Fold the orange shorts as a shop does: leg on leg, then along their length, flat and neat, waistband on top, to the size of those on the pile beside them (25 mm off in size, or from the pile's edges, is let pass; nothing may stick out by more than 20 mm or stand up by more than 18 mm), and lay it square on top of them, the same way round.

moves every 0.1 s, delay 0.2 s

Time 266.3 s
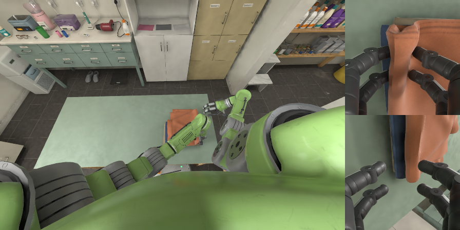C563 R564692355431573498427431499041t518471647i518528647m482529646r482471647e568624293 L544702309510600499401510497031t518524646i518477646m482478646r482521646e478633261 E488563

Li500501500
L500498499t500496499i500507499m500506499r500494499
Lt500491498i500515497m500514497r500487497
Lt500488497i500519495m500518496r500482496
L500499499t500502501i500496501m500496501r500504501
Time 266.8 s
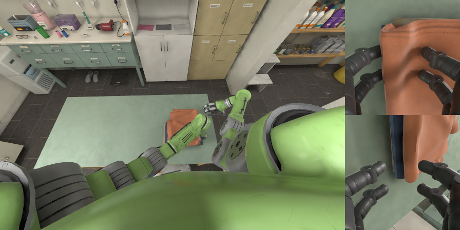C563 R564692355432573498427431499041t518471647i518528647m482529646r482471647e568624293 L544702309510600499401510497044t518530646i518470646m482470646r482530646e478633261 E488563

hold
L500499499i500486503
L500498499i500494501m500495501
Li500498500
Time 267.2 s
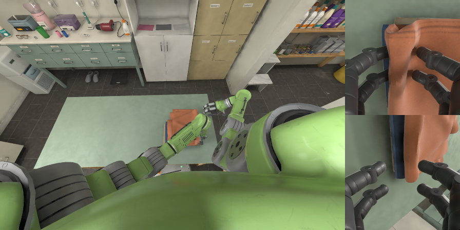C563 R564692355431573498427431499041t518471647i518528647m482529646r482471647e568624293 L544702309510600499401510498039t518528646i518473646m482473646r482527646e478633261 E488563

hold
L500499499
hold
hold
hold
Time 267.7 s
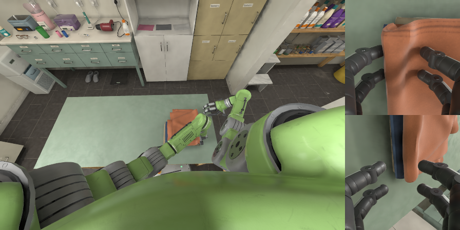C563 R564692355432573498427431499041t518471647i518528647m482529646r482471647e568624293 L544702310510600499401510498043t518530647i518470647m482470646r482530646e479632261 E488563

L501499499
L504499499501500499500
L506499499501500498500
L506500498500500498500
L507499499500500498500
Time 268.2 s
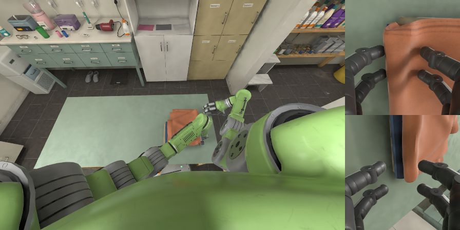C563 R564692355432573498427431499041t518471647i518528647m482529646r482471647e568624293 L546702310511599500401511498043t518530647i518470647m482470646r482530646e479632261 E488563

L508499499500500498500
L508498499500500498500
L507497499500500498500
L507496499500500497500
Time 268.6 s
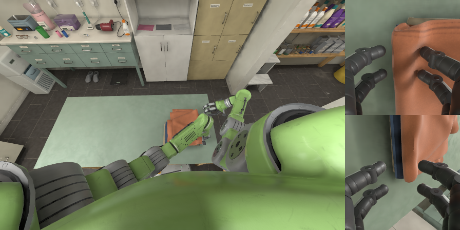C563 R564692355432573498427431499041t518471647i518528647m482529646r482471647e568624293 L549701310513599500401513498043t518530647i518470647m482470646r482530646e481631262 E488563

L507495499500500497500
L506493499500500497500
L504491499
L501491499
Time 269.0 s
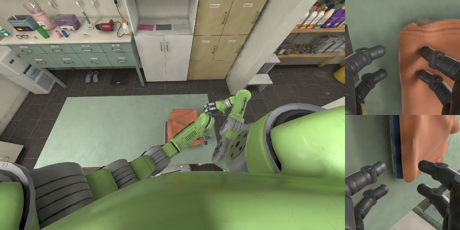C563 R564692355432573498427431499041t518471647i518528647m482529646r482471647e568624293 L552700309516599499401516498044t518530647i518470647m482470646r482530646e481631262 E488563

L500490499501500499500
L499489499
L499489499
L499490499
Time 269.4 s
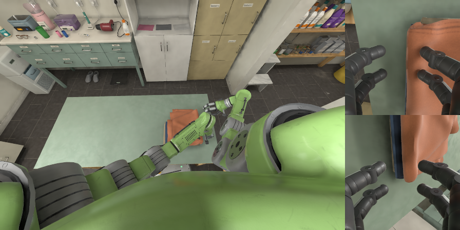C563 R564693355431573498427431499041t518471647i518528647m482529646r482471647e568624293 L553696310518598500402518498044t518530647i518470647m482470646r482530646e481631262 E488563

L500490499
L499491499500500499500
L499491499
L499492499
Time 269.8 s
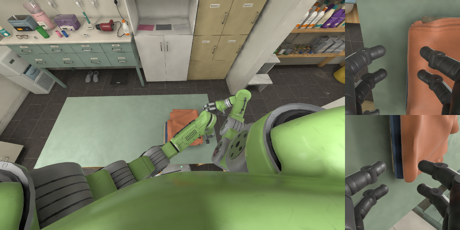C563 R564692355431573498427431499041t518471647i518528647m482529646r482471647e568624293 L553692310519598500402519498044t518530647i518470647m482470646r482530646e481631262 E488563

L499491499
L499493499
L499494499
L500496499
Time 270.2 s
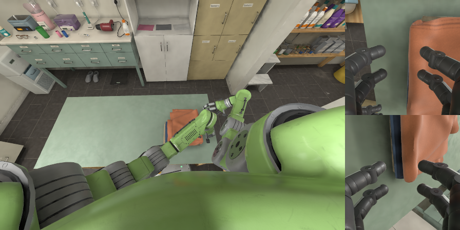C563 R564692355431573498427431499041t518471647i518528647m482529646r482471647e568624293 L553689310519598500402519498044t518530647i518470647m482470646r482530646e480631261 E488563

hold
hold
hold
hold
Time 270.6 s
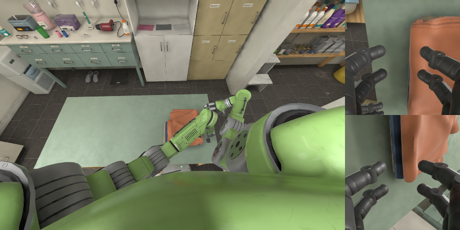C563 R564692355432573498427431499041t518471647i518528647m482529646r482471647e568624293 L553688310519598500402519498044t518530647i518470647m482470646r482530646e481630262 E488563

hold
L498499498
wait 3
L492497498500501500500
L485495498500502501500
L479495498500502501500
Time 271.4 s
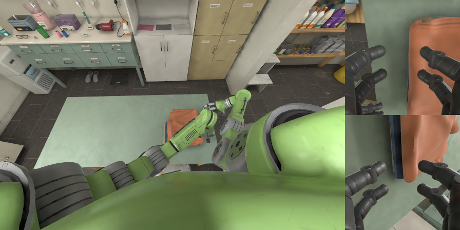C563 R564692355432573498427431499041t518471647i518528647m482529646r482471647e568624293 L553688309519598500402519498044t518530647i518470647m482470646r482530646e480630261 E488563

L477494498500502501500
L475494498500503502500
L474493498500503502500
L473493497500503502500
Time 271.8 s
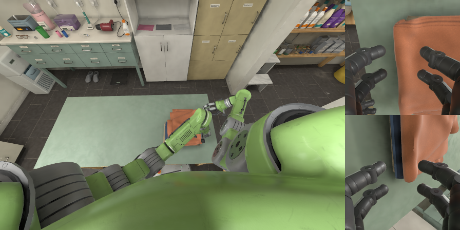C563 R564692355431573498427431499041t518471647i518528647m482529646r482471647e568624293 L544685309518598500402518501044t518530647i518470647m482470646r482530646e476632259 E488563

L471493497500503502500
L471493498500504503500
L470493498500504503500
L471492498500503502500
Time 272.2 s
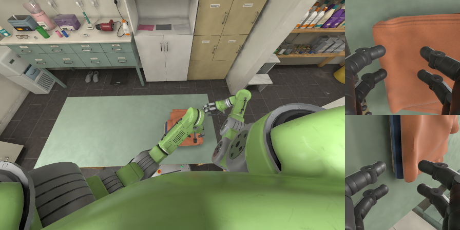C563 R564692355431573498427431499041t518471647i518528647m482529646r482471647e568624293 L533683308516599499401516505044t518530647i518470647m482470646r482530646e469634256 E488563

L471493497500503502500
L472493497500503502500
L473493498500503503500
L475493498500503503500
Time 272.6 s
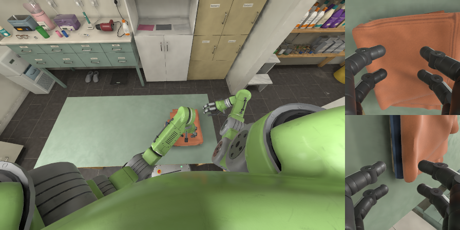C563 R564692355431573498427431499041t518471647i518528647m482529646r482471647e568624293 L521680308513599499401514510044t518530647i518470647m482470646r482530646e464635253 E488563

L476494498500503502500
L478495498500503502500
L481496498
L489497499500501501500
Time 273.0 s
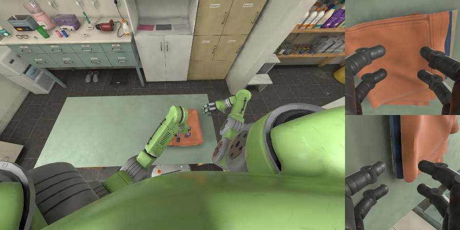C563 R564692355431573498427431499041t518471647i518528647m482529646r482471647e568624293 L511677307511599498402511514044t518530647i518470647m482470646r482530646e459634250 E488563

L496499499
hold
hold
L491501499500502501500
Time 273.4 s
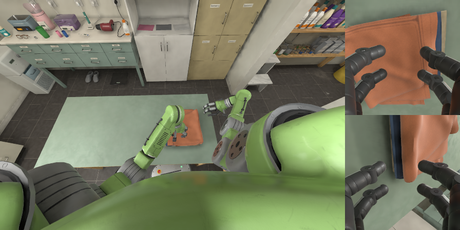C563 R565692355432573498427431499041t518471647i518528647m482529646r482471647e568624293 L508676307510599498402510516044t518530647i518470647m482470646r482530646e457634248 E488563

L483502500500504501500
L477503500501506501500
L476503500501507501500
L474503501501507501500
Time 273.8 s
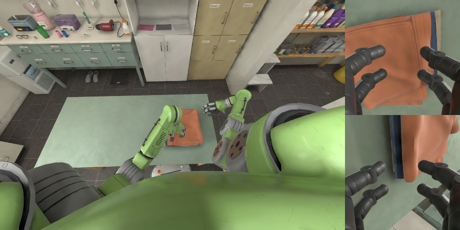C563 R564693355431573498427431499041t518471647i518528647m482529646r482471647e568624293 L503677308509600498402509520044t518530647i518470647m482470646r482530646e456634248 E488563

L473504501501507502500
L471505501501508502500
L470505501500508502500
L468504501500508502500
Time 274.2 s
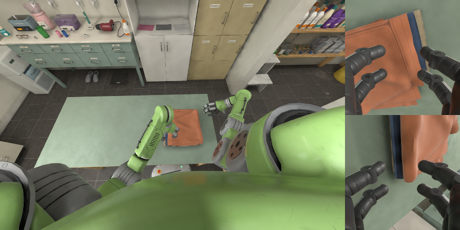C563 R565692355431573498427431499041t518471647i518528647m482529646r482471647e568624293 L493679308507600498405507530044t518530647i518470647m482470646r482530646e453634244 E488563

L468504501501508502500
L468505501501509502500
L468505501501509502500
L469505501501508502500
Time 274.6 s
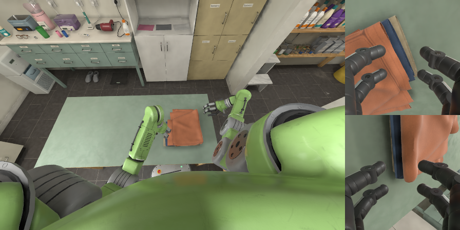C563 R565692355431573498427431499041t518471647i518528647m482529646r482471647e568624293 L480681309505600498409505541044t518530647i518470647m482470646r482530646e450633240 E488563

L469505501501508502500
L470504502501508502500
L471504501501508502500
L473504501501507502500
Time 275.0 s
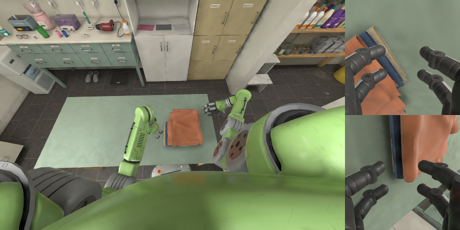C563 R565692355431573498427431499041t518471647i518528647m482529646r482471647e568624293 L467683310503600498415503552044t518530647i518470647m482470646r482530646e449633238 E488563

L475503500501506502500
L478503500501506502500e500495498
Re499502499 L481503500501505502500
L488502500500503501500
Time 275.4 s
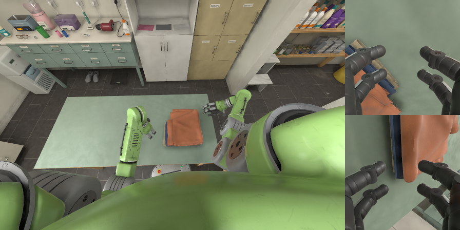C563 R565693355431573498427431499041t518471647i518528647m482529646r482471647e569624293 L456685311501600499421501561044t518530647i518470647m482470646r482530646e448633235 E488563

hold
hold
hold
R499500494500500501500t500497500i500503500m500503500r500498500
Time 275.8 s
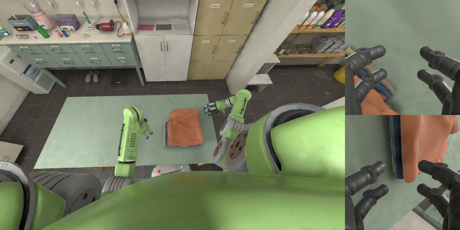C563 R565692355432573498427432499041t518471647i518528647m482529646r482471647e568624293 L453685312500600499422500563044t518530647i518470647m482470646r482530646e448632236 E488563

R499502490t500492500i500509500m500508500r500492500 L499499499
R499504487501500502500t500487500i500514500m500514500r500487500
R498504486501500503500t500489500r500488500
R498505484500500503500
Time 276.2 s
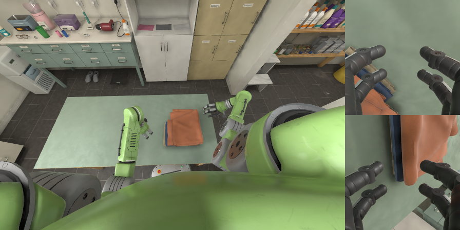C563 R565693352431572498428431499051t518466647i518533647m482533646r482467647e568625292 L453685312500600499422500563044t518530647i518470647m482470646r482530646e448632235 E488563

R498505484500500503500
R498505483500500503500
R498505483500500503500
R495506483500500503500
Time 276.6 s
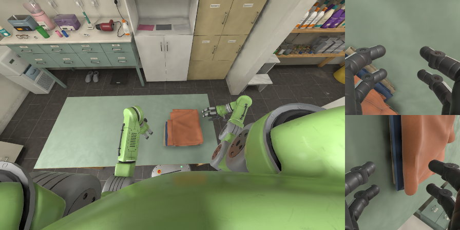C563 R564695347428569499431428499069t518458647i518542647m482543646r482458647e567627288 L453685312500600499422500563044t518530647i518470647m482470646r482530646e448632236 E488563

R492506484
R489506486500500502500
R488507487500500503500
R488506488
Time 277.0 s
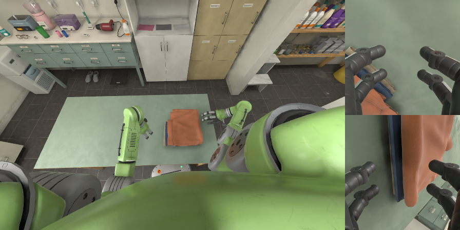C563 R561698340425566499434425499069t518458647i518542647m482543646r482457647e565629282 L453685312500600499422500563044t518530647i518470647m482470646r482530646e448632236 E488563

R489506488500500502500
R490506489500500502500
R491505489500500502500
R491504490500500502500
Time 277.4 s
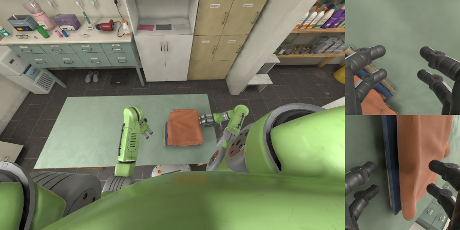C563 R557701336423564499436423499069t518458647i518542647m482543646r482457647e563631280 L453685312500600499422500563044t518530647i518470647m482470646r482530646e448632236 E488563

R492503492
R495502495
hold
R499500499
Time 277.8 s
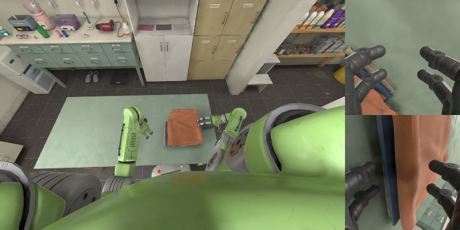C563 R554703332422562499438422499069t518458647i518542647m482543646r482457647e561632277 L453685312500600499422500563044t518530647i518470647m482470646r482530646e448632236 E488563

hold
hold
R499499499
R497499498
R495499499
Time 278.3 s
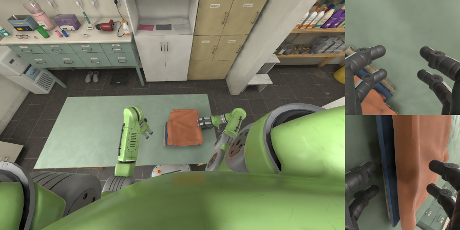C563 R554703332422562499438422499069t518458647i518542647m482543646r482457647e561632277 L453685312500600499422500563044t518530647i518470647m482470646r482530646e448632236 E488563

R495499499
R495499499
R494500499500500501500
R494500499
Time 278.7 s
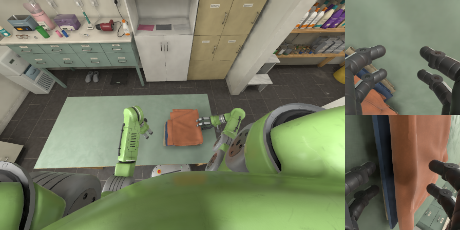C563 R552703332422562499438422499069t518458647i518542647m482543646r482457647e560632276 L453685312500600499422500563044t518530647i518470647m482470646r482530646e448632236 E488563

R494499499
R494499498
R494499499
R493499499
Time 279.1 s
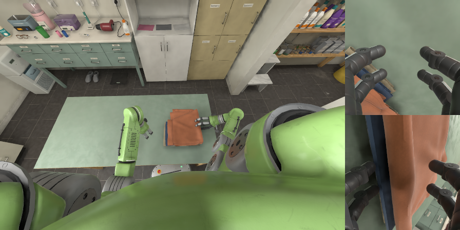C563 R550703332421562499438421499069t518457647i518542647m482543646r482457647e559633275 L453685312500600499422500563044t518530647i518470647m482470646r482530646e448632236 E488563

R493500498
R493500498
R493500499
R493500499
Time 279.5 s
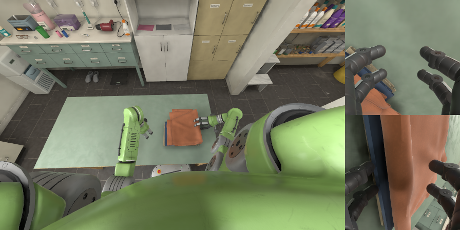C563 R548703332422562499438422499070t518456647i518542647m482543646r482456646e557633275 L453685312500600499422500563044t518530647i518470647m482470646r482530646e448632236 E488563

R494500499
Rt500502499r500502500
hold
hold
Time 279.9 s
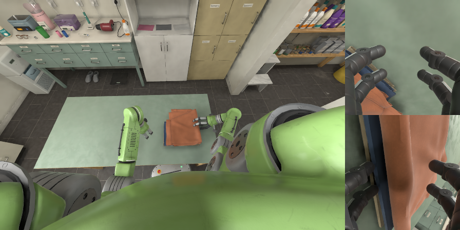C563 R546703332422562499438422499070t518456647i518542647m482543646r482456646e557633274 L453685312500600499422500563044t518530647i518470647m482470646r482530646e448632236 E488563

R502499498t500501500i500495500m500495500r500501500
R507498498t500500501
R510498499i500495500m500495500r500500501
R512497499i500495500m500495500r500499500
R511495497i500495500m500495500
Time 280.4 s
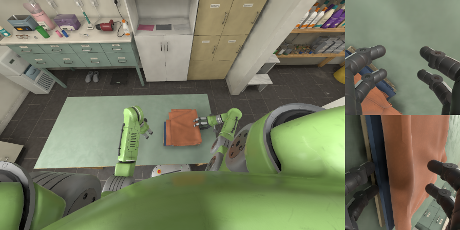C563 R548703332421562499438421499066t518457646i518539647m482539646r482457646e558633275 L453685312500600499422500563044t518530647i518470647m482470646r482530646e448632236 E488563

R509493494i500495500m500495500
R506490491i500495500m500495500
R504488490i500495500m500495500
R504487489i500495500m500495500
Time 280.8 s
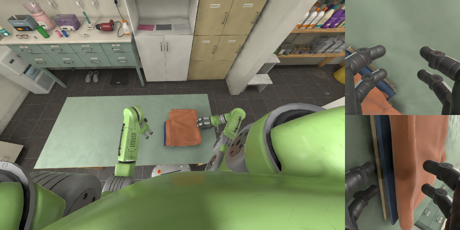C563 R552701331421562499438421499062t518456647i518534647m482535646r482456646e559632275 L453685312500600499422500563044t518530647i518470647m482470646r482530646e448632236 E488563

R505488489i500495500m500495500
R505487489i500495500m500495500
R504487488i500495500m500495500
R502489487i500495500m500495500
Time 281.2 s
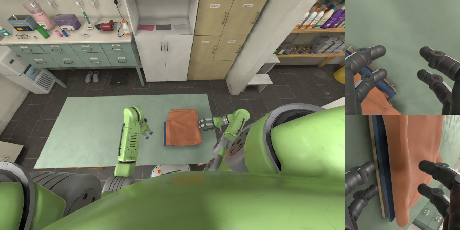C563 R555696327421562499438421499056t518456647i518528647m482528646r482456646e558629271 L453685312500600499422500563044t518530647i518470647m482470646r482530646e448632236 E488563

R499492487i500495500m500495500
R495496485i500495500m500495500
R492498484i500495500m500495500
R491499484i500495500m500495500
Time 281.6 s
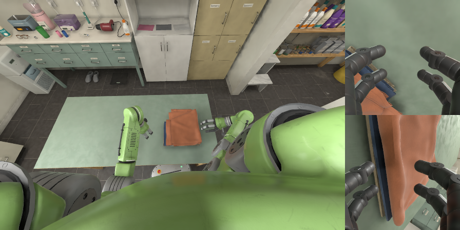C563 R555692322421562499438421499050t518456647i518522647m482523646r482456646e555628267 L453685312500600499422500563044t518530647i518470647m482470646r482530646e448632236 E488563

R491499485i500495500m500495500
R491500485i500495500m500495500
R491500486i500495500m500495500
R491500486i500495500m500495500
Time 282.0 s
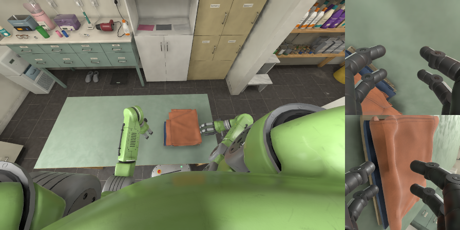C563 R552691317421562499438421499045t518456647i518517647m482518646r482456646e552627264 L453685312500600499422500563044t518530647i518470647m482470646r482530646e448632236 E488563

R492499487i500495500m500495500
R493499487t500512498i500486493m500486494r500517498
R493500488t500502500i500498500m500498500r500502500
R494500489t500505500r500505500
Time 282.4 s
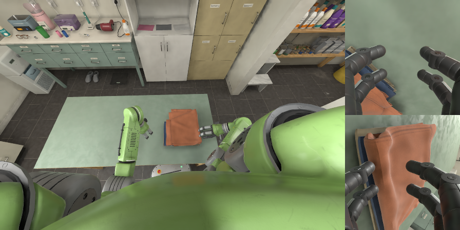C563 R548691311421562499438421499038t518456647i518511647m482511646r482456646e547627258 L453685312500600499422500563044t518530647i518470647m482470646r482530646e448632236 E488563

R495500491t500504501r500504501
R496500494t500505500r500505500
Rt500505500r500505500
Rt500505500r500505500
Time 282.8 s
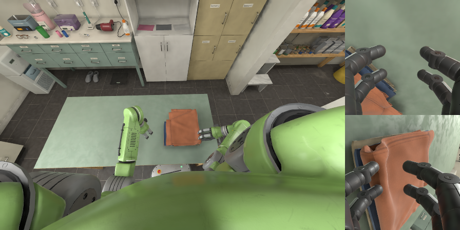C563 R546692307421562499438421499028t518465647i518509647m482509646r482465646e545626256 L453685312500600499422500563044t518530647i518470647m482470646r482530646e448632236 E488563

Rt500505500
R500499499t500505500r500505500
Rt500505500r500505500
Rt500505500r500505500
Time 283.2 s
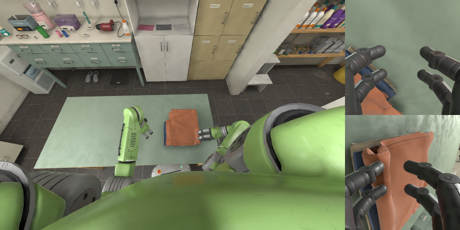C563 R546692307421562499438421499023t518470647i518509647m482510646r482470646e545626255 L453685312500600499422500563044t518530647i518470647m482470646r482530646e448632236 E488563

R500500499t500505500r500505500
Rt500505500r500505500
Rt500505500r500505500
Rt500505500r500504500
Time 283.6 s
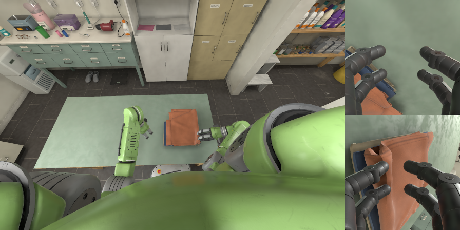C563 R546692306421562499438421499016t518477647i518509647m482510646r482477646e545626256 L453685312500600499422500563044t518530647i518470647m482470646r482530646e448632236 E488563

Rt500506500r500505500
Rt500506500r500504500
Rt500506500r500504500
Rt500506500r500505500
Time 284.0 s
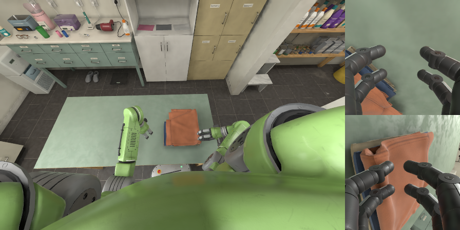C563 R546692306421562499438421499011t518483647i518509647m482510646r482481646e545626255 L453685312500600499422500563044t518530647i518470647m482470646r482530646e448632236 E488563

hold
Rr500505500
Rt500503499i500497499m500497499r500503499
Rt500501500i500501500m500501500r500503500
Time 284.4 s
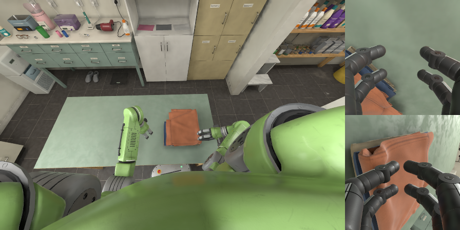C563 R546692306421562499438421499004t518490647i518509647m482510646r482487646e545626255 L453685312500600499422500563044t518530647i518470647m482470646r482530646e448632236 E488563

Ri500501500m500501500
Rt500499500
R499500499
R497501498
R495502498
R495502498
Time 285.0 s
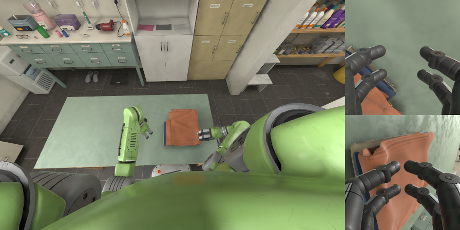C563 R546692306421562499438421499004t518490646i518510647m482510646r482490646e545626255 L453685312500600499422500563044t518530647i518470647m482470646r482530646e448632236 E488563

R494503498
R494503497
R494504497
R494504497
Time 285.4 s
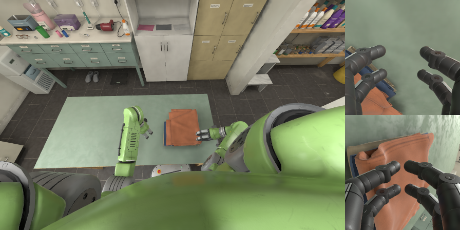C563 R543693306421562499438421499004t518490646i518510647m482510646r482490646e544627254 L453685312500600499422500563044t518530647i518470647m482470646r482530646e448632236 E488563

R496505498
R499506499
R502508499
R503508500
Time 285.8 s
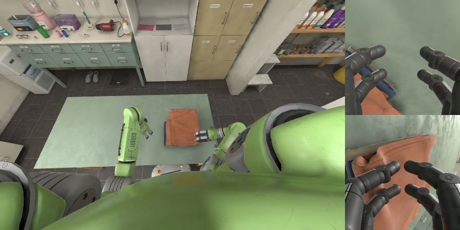C563 R542695305421562499438421499004t518490646i518510647m482510646r482490646e542628253 L453685312500600499422500563044t518530647i518470647m482470646r482530646e448632236 E488563

R502508499
R502507499
R501507499
R501506500
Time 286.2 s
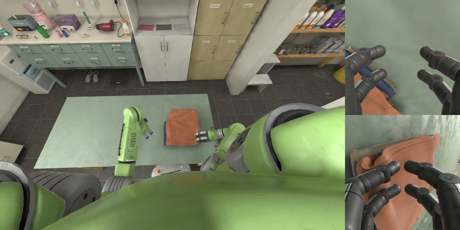C563 R542699305421561499439421499004t518490646i518510647m482510646r482490646e543630254 L453685312500600499422500563044t518530647i518470647m482470646r482530646e448632236 E488563

R501506499
R502505499
R501504499
Rr500498501
